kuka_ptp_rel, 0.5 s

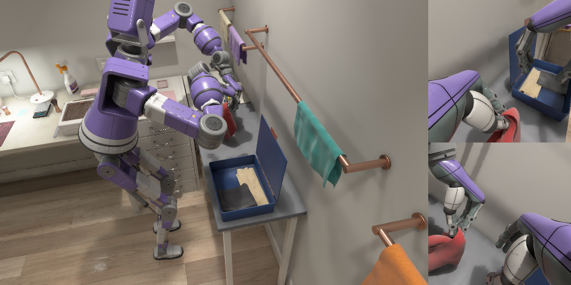R joints 88 34 -73 134 39 -102 80, 412 -39 998, 0 0 -100, 100 10 0, 44, tips 15 18 124, 21 76 125, 4 76 125, -12 76 122. L joints 127 44 -130 109 118 -20 12, 441 54 947, -37 -35 -86, -79 60 9, 0, tips 15 -36 126, 22 -50 126, 4 -49 126, -12 -47 122. Torso joints 460. Base. Camera 232 -1134 1757, 8 75 -65, 99 -16 -6

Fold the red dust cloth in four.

R: PTP_REL {A1 -1.04, A2 7.92, A3 4.30, A4 2.69, A5 4.82, A6 8.44, A7 -5.52}
L: PTP_REL {A1 3.59, A2 -0.54, A3 -1.92, A4 2.61, A5 -7.94, A6 0.69, A7 9.00}
